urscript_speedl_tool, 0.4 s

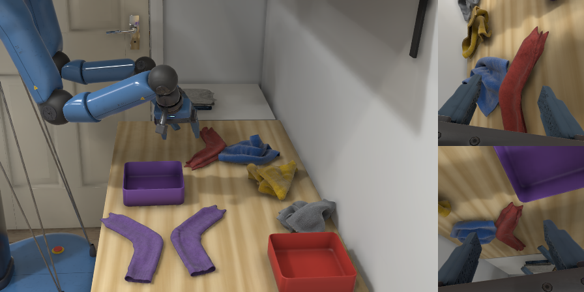R -87 636 1419, 17 86 48, -99 13 11, 84. L -91 694 1666, 62 60 -51, -63 77 14, 76. Base. Camera 1590, 1 43 90, 100 -3 0

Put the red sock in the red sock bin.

speedl(in_tool([0.000, -0.007, -0.001, -0.22, -0.16, 0.06]), a=5) # right
rq_move(17) # right
speedl(in_tool([0.061, 0.003, 0.104, -0.12, 0.28, -1.14]), a=5) # left
rq_move(37) # left
set_base([0.000, 0.000, 0.000])
